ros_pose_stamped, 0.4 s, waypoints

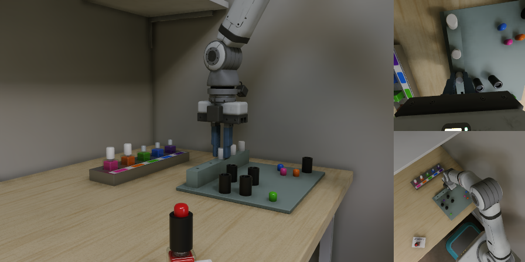R 587 -130 60, 0 0 -100, -100 5 0, 17. Camera 239 583 225, 50 -85 -14, -86 -51 1
pose: {position: {x: 0.5873, y: -0.1303, z: 0.0596}, orientation: {x: 0.688, y: -0.726, z: 0.000, w: 0.003}}
gripper: {position: 0.0174}

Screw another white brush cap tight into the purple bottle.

pose: {position: {x: 0.5874, y: -0.1304, z: 0.0783}, orientation: {x: 0.688, y: -0.725, z: 0.000, w: 0.003}}
gripper: {position: 0.0000}
